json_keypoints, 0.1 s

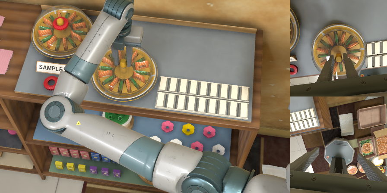R 356 65 1145, 0 0 -100, 0 -100 0, 128. L 397 670 927, 0 0 -100, 34 -94 0, 30. Base. Camera -352 167 2213, 44 25 -86, 47 -88 -1
{"right": {"points": [356.7, 64.9, 1264.8, 356.4, 138.7, 1144.7, 356.4, -9.3, 1145.0]}, "left": {"points": [396.7, 669.2, 1047.1, 405.1, 646.3, 927.0, 388.5, 693.0, 927.2]}, "base": [0.0, 0.0, 0.000]}

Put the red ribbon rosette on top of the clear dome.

{"right": {"points": [356.7, 64.8, 1264.9, 356.4, 138.6, 1144.8, 356.4, -9.4, 1145.0]}, "left": {"points": [397.0, 668.9, 1054.4, 405.3, 646.0, 934.4, 388.7, 692.7, 934.5]}}
